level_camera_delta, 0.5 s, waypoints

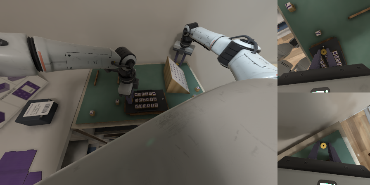R 318 484 627, 9 99 13, 84 0 -55, 35. L -45 448 267, 0 100 0, 19 0 98, 25. Base. Head -28 55. Camera 512, 0 82 57, 100 0 0

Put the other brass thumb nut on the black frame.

R500502500500500500480 L499500500500500500490 B500500500 E501500
